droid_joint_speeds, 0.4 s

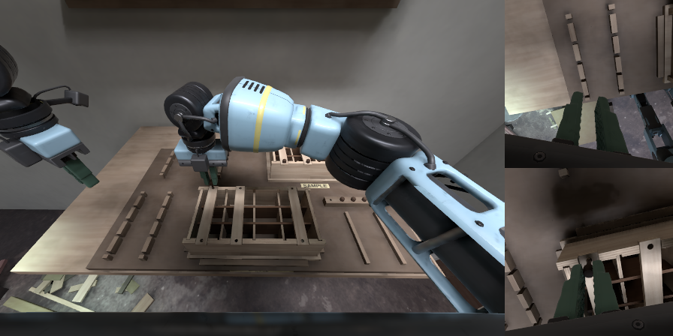R joints 113 -8 -85 69 -90 95 -102, 472 114 1020, 0 0 -100, -1 -100 0, 11. L joints 124 69 -81 118 104 -106 26, 399 344 1108, 0 0 -100, -42 -91 0, 16. Torso joints 451. Base. Head 0 45. Camera 168 0 1369, 71 0 -71, 0 -100 0

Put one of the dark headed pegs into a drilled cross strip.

[-0.05, 0.00, -0.04, 0.00, -0.03, -0.05, -0.01, 1.00, 0.00, 0.00, 0.00, 0.00, 0.00, 0.00, 0.00, 0.86, 0.000, 0.000, 0.000, 0.000, 0.00, 0.00]
